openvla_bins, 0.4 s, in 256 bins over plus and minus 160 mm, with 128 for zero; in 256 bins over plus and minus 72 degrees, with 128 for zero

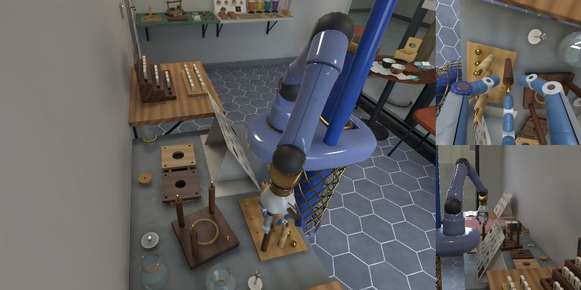R 158 225 731, -2 77 64, -100 -5 3, 33, tips 0 -25 146, 21 12 147, -21 12 146. Base. Camera 815, 2 -77 -64

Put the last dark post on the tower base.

127 147 143 128 128 128 48 128 132 128 125 126 128 131 126 128 128 128 128
